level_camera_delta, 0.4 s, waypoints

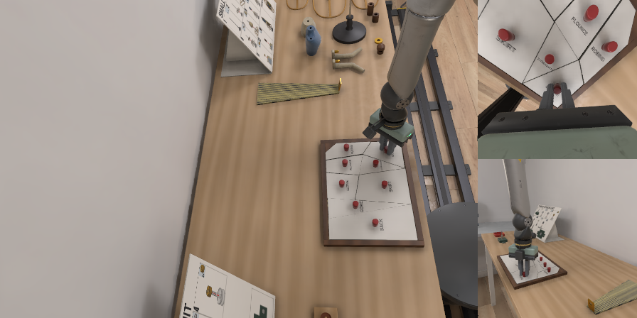R 256 1030 748, 0 100 0, -66 0 75, 14. Base. Camera 1062, -14 80 59, 99 17 0

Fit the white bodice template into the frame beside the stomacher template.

R500500500500500500524 B500500500
